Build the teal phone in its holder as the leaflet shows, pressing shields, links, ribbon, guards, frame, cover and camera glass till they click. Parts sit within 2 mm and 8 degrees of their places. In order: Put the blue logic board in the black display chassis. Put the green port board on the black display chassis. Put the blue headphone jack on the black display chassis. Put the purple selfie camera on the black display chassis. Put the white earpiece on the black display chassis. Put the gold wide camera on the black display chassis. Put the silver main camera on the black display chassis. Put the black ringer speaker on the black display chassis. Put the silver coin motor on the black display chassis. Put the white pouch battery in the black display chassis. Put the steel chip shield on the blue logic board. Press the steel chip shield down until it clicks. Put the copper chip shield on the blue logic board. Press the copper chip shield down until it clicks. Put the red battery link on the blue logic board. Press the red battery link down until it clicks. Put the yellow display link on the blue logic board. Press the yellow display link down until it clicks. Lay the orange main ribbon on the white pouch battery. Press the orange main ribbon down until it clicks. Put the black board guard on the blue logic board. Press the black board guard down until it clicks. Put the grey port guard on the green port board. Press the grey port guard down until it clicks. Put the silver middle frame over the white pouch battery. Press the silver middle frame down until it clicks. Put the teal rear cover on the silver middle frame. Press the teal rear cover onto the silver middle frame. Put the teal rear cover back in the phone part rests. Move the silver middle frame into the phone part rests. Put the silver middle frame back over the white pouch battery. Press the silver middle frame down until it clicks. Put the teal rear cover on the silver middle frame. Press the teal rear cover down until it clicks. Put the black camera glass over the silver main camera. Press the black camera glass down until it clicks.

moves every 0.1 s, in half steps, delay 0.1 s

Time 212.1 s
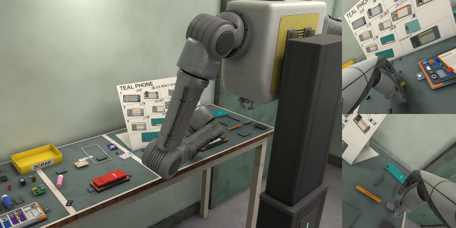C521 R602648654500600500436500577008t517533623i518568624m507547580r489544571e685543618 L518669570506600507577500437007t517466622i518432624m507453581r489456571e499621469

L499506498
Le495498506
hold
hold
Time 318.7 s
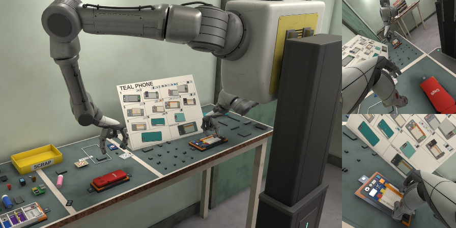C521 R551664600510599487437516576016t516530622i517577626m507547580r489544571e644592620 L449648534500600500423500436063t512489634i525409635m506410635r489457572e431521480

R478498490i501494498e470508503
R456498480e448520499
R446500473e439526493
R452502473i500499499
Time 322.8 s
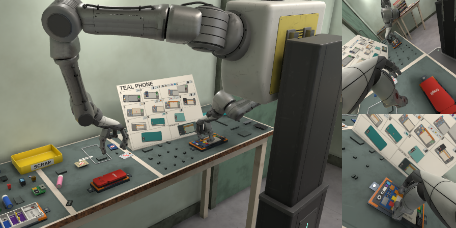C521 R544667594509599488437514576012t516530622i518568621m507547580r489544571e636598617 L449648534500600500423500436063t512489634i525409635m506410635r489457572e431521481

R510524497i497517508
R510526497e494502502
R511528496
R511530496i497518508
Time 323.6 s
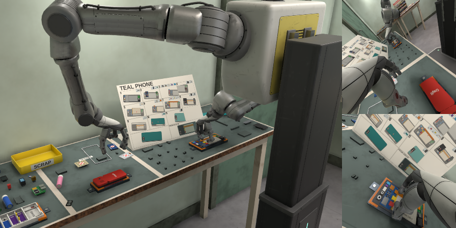C521 R544667594508599489437514576012t516530622i518568621m507547580r489544571e636598617 L449648534500600500423500436063t512489634i525409635m506410635r489457572e431521481

hold
Ri496521508
hold
Ri496521508
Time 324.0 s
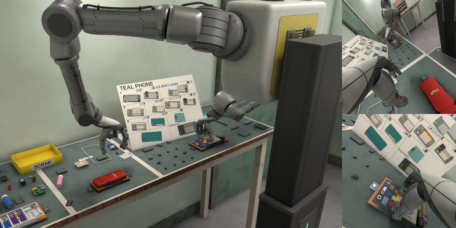C521 R544667594508599489437513576012t516530622i519568621m507547580r489544571e636598617 L449648533500600500423500436063t512489634i525409635m506410635r489457572e431521481

Ri496522508
hold
R511528496
R510524497
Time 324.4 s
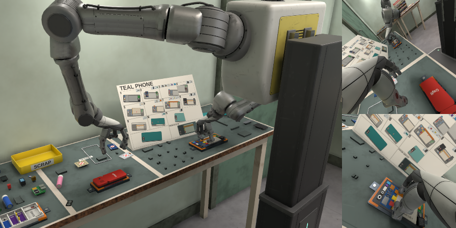C521 R544667594508599489437513576012t516530622i518569620m507547580r489544571e636598617 L449648533500600500423500436063t512489634i525409635m506410635r489457572e431521481

R508520498
R506516500
R504512499
R504510501
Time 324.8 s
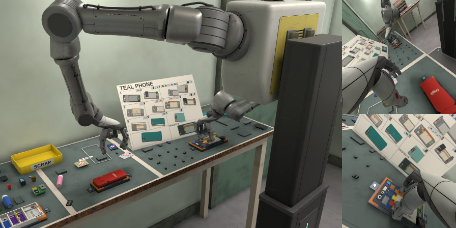C521 R544667594509599488437515576013t516530622i518571622m507547580r489544571e635598617 L449648534500600500423500436063t512489634i525409635m506410635r489457572e431521481

R504508499i497518507
R506508500i497516506
R504506501i497514505
R505504503
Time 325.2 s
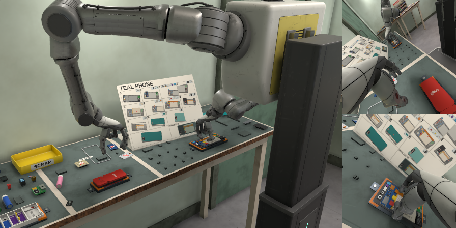C521 R544666594509599488437515576015t516530622i517576625m507547580r489544571e635598618 L449648534500600500423500436063t512489634i525409635m506410635r489457572e431521480

R505502503i498511504
R505500503i498510503
R502500501i499507502
R501498502i499505501
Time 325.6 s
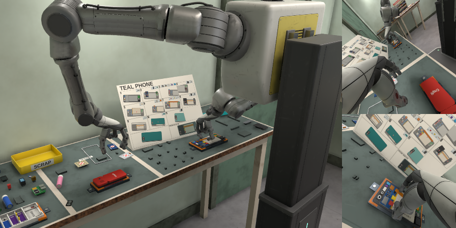C521 R544665594510599488437516576018t516530622i516580627m507547580r489544571e635598618 L449648534500600500423500436063t512489634i525409635m506410635r489457572e431521480

R490500501i500501500
R480500502i500499499
R482500501i501496498e475498506
R490498503i501494498
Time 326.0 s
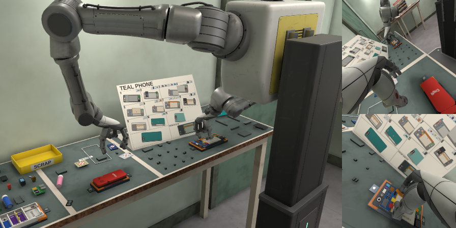C521 R541665595511599487437517576018t516530622i516581627m507547580r489544571e632598618 L449648534500600500423500436063t512489634i525409635m506410635r489457572e431521480

R499500502i501493498
Ri501494498
hold
hold
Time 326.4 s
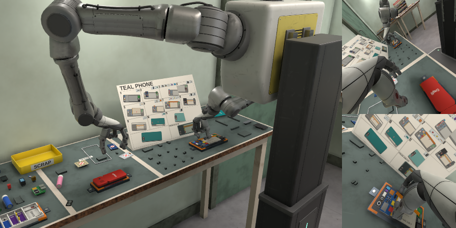C521 R540665595511599487437517576014t516530622i518573624m507547580r489544571e631597619 L449648534500600500423500436063t512489634i525409635m506410635r489457572e431521480

R507490504503504503500t500502500i500498500
R518482511507510508500t500501500
R534478521510516514500t501511497i502488496m500500499r500500499
R544480528513522515500t500501500i500498500m500500501r500500501
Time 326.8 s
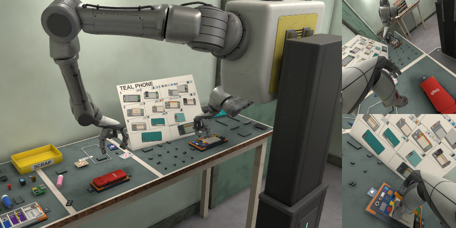C521 R542662597507599490440512579012t516531622i518571624m507547580r489544571e636597618 L448648534500600500423500436063t512489634i525409635m506410635r489457572e431521480

R548482533513526517500t500506499i501494498m500501500r499500500e556496485
R546484534513526517500t499497501i499503501m500500501r500500501e554494486
R537488526511520515500i500501501e545494488
R526492517507514510500
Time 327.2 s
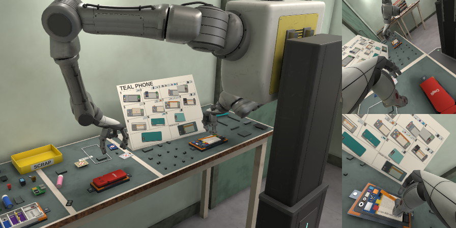C521 R551659604494600499454498589005t517535622i518567623m507547580r489544571e648596614 L449648534500600500423500436063t512489634i525409635m506410635r489457572e431521480

R516494510504510507500
R510496505503506503500
R507498502
hold
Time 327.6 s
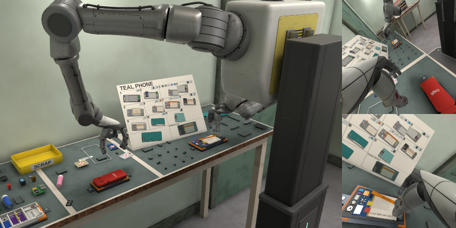C521 R553658606490599502460494591008t517533622i518568624m507547580r489544572e650596613 L449648534500600500423500436063t512489634i525409635m506410635r489457572e431521480

hold
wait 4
R493508496501500502500
R485520492501500504500
R476534489
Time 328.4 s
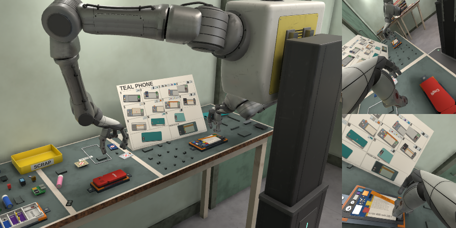C521 R552659606489599503460493591008t517533622i518568624m507547580r489544572e649598612 L449648534500600500423500436063t512489634i525409635m506410635r489457572e431521480

R473542487e468526485
R482536489e474518489
R494524495e486508494
R502512499
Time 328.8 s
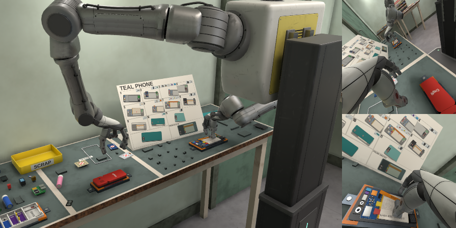C521 R548666604489599503460493591008t517533622i518568624m507547580r489544572e645601610 L448648534500600500423500436063t512489634i525409635m506410635r489457572e431521480

R504508499
R504504499500502500500
Rt500499501
hold
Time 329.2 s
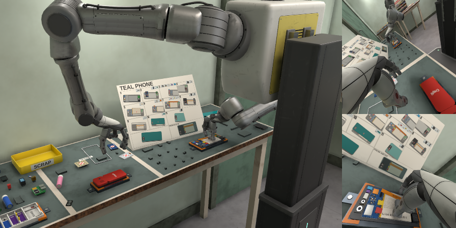C521 R548667604489599503461493592007t517534621i518568624m507547580r489544572e645602609 L449648534500600500423500436063t512489634i525409635m506410635r489457572e431521480

hold
Rt500501501i500496500
Rt500503501i500495500
Ri500499500
Rt501503501
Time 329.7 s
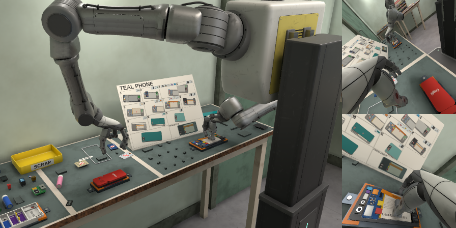C521 R548667604489599503461493592005t517536622i518567625m507547580r489544572e645602609 L449648534500600500423500436063t512489634i525409635m506410635r489457572e431521480

Rt501504501
hold
Rt501504501
Rt501504500
Rt501504500
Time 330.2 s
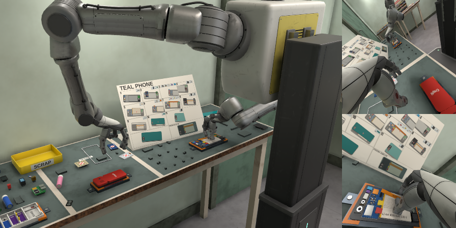C521 R548667604489599503461493592001t518540622i518568625m507547580r489544572e645602609 L449648534500600500423500436063t512489634i525409635m506410635r489457572e431521480

Rt501504500
hold
R502502499t501503501
Rt500499501i500497499
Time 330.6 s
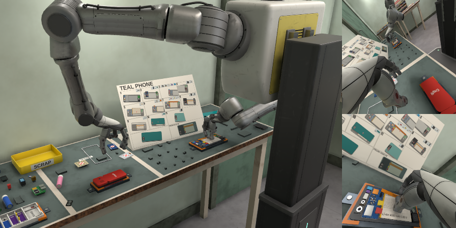C521 R548668604489599503461493592000t519544621i518567624m507547580r489544572e645602609 L449648534500600500423500436063t512489634i525409635m506410635r489457572e431521480

Rt500501500i501495498m500500497r500500497
R502500499
R502498499i501495498m500500496r500500497
R504492499t500501500m500500497r500500497
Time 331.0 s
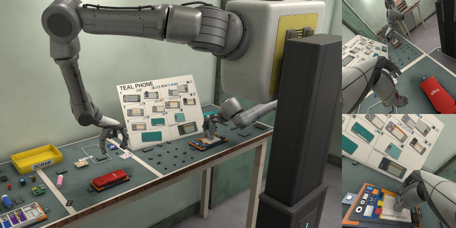C521 R548668604489599503461493592000t519545621i519565624m507547578r489544569e645602609 L449648534500600500423500436063t512489634i525409635m506410635r489457572e431521480

R503484497m500500497r500500497
R503484497500496500500m500500497r500501497
R502490499498492501500
R504494501496486499500
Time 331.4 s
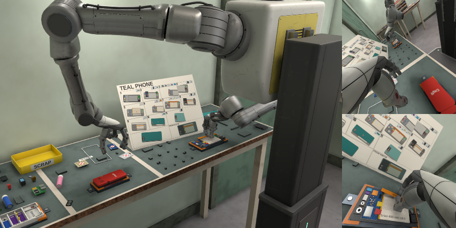C521 R548665604489599503459493591000t519545622i519563623m507547574r489544565e646601610 L449648534500600500423500436063t512489634i525409635m506410635r489457572e431521480

R506496500494482500500
R506496500494480500500e511470528
R506498498494482500500
R504496499494486502500
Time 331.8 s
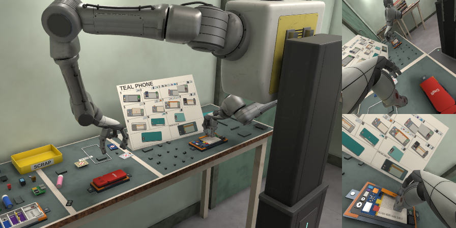C521 R549665603489599497447497585000t519545622i519563623m507547573r489545565e648595615 L449648534500600500423500436063t512489634i525409635m506410635r489457572e431521480

R502498499496492501500
R502498499498496501500
hold
hold
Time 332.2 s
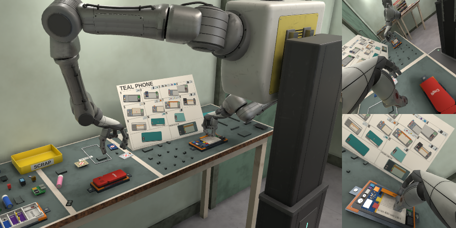C521 R549665603489599495444498583000t519545622i519563623m507547573r489545565e649594616 L449648534500600500423500436063t512489634i525409635m506410635r489457572e431521480

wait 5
Lt500497501i500496500m500499500
Lt503480502i501483498m500487502r500501507
Lt509450496i503457487m500461498r498491536
Lt514427480i503448476m499446490r494446557
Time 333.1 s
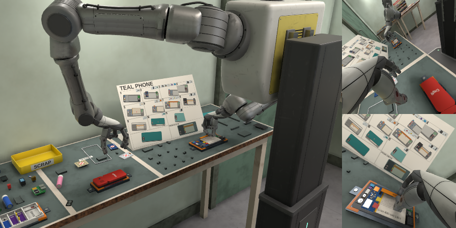C521 R549665603489599494444498583000t519545622i519563623m507547573r489545565e649594616 L449648534500600500423500436061t515470636i527390633m506394637r489458583e431521480

Lt515427466i502457474m498448480r492399534
Lt510454473m498468482r494397497
Li500490490m499485489
Lt501495495i499500500m500496497r500483488
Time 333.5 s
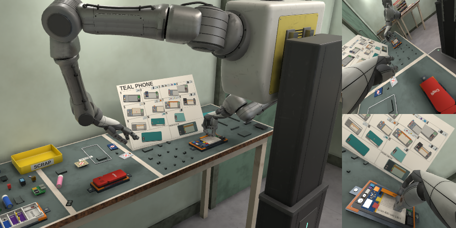C521 R549665603489599494444498583000t519545622i519563623m507547573r489545565e649594616 L449648534500600500423500436040t529400606i529347607m505342617r481349611e431521480

Lt499505500i493524520m499524514r500504503
Lt497522498i489559532m499575516r502548522
Lt494542489i492587525m501604479r505594502
Lt494547483i497575509m503583451r507597462
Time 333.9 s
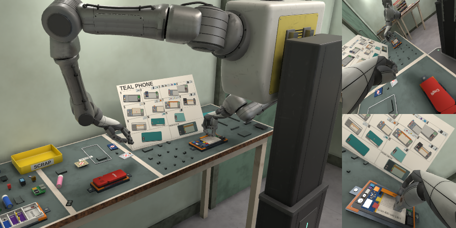C521 R549665603489599494444498583000t519545622i519563623m507547573r489545565e649594616 L449648534500600500423500436000t527418603i518400637m504415631r483397630e431521480

Lt496533484i501549497m502538451r506561445
Li501520496
Li500507498m501501492
Lt500502499i500503499r500500494
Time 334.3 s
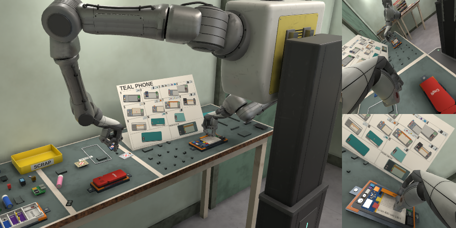C521 R549665603489599494444498583000t519545622i519563623m507547573r489545565e649594616 L449648534500600500423500436000t523451588i519448635m506453582r489457575e431521480

R503500497 L511498503t500501499i499500500r500499496
R505504494501506502500 L527498506502500499500e499514490
R506506494 L550500512505500496500e499530475
R505508496501504502500e496508495 L568500519506500494500e498538473
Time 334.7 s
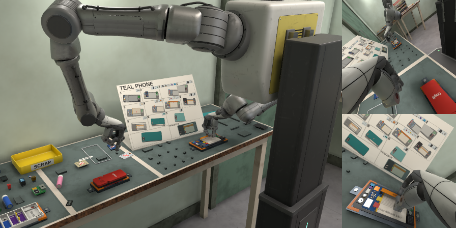C521 R549665603488599495446498584000t519545622i519563623m507547573r489545565e649595615 L454648535501600501423502436000t522452587i518448635m507453580r489456571e431523478

R504508499 L585502526508500491500e501542483
R500506500 L597500531509500489500
R502506499 L604504533509500489500
R502502499 L605502535511500488500
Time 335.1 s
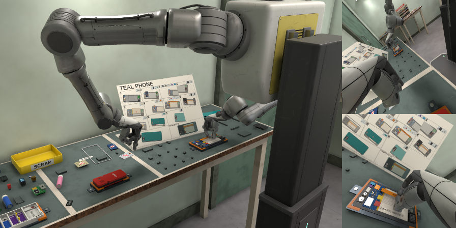C521 R549667603488599495446498584000t519545622i519563623m507547573r489545565e649595614 L473649541508599506424510436000t523452587i518448635m507453580r489456571e431532475

L601504542511500488500
R501500498 L595504552512500490500
Rt500500499i500499500m500500501r500500501 L590504562510500491500
Rt499495500i499501500m500500503r500499503 L586506568509500489500
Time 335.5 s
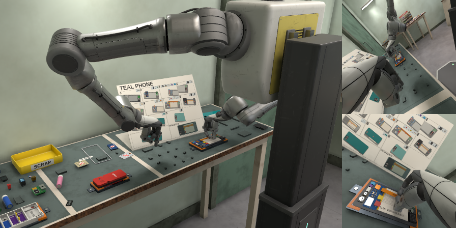C521 R549667602488599495446497584000t519545622i519563623m507547573r489545565e649596614 L493650552515598513425520437000t523452587i518448635m507453580r489456571e433547477

R502496499t498490501i499504501r500499505 L584506570511500488500
R502490499t498489501i499506501r500499505 L582506571512500490500
R502486499m500500502 L582504571512500490500
R502486499m500500502 L582504571511500488500
